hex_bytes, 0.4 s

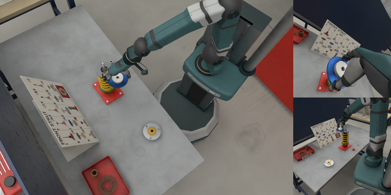R -75 1071 543, 0 100 -1, -97 0 -24, 89, tips 15 -5 124, 21 99 125, 4 100 125. Base. Camera 1372, 5 92 39, 100 -6 0

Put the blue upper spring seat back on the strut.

52B9CD59680B80096F3A3800800800800800800800800800800800800
